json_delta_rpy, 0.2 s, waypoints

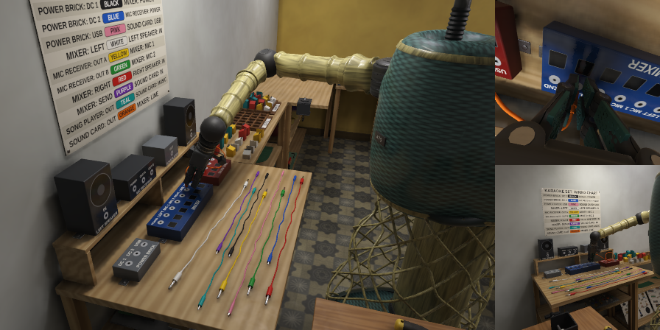R 752 -265 89, 35 -17 -92, 41 91 -1, 10. Base. Camera 741 909 762, -14 -87 -46, -99 15 2

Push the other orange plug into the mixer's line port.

{"arm": {"position": {"x": -0.4, "y": 0.8, "z": -3.7}, "grip": 0.00}, "base": {"forward": 0.1, "left": 0.0, "turn_left": 0.0}}
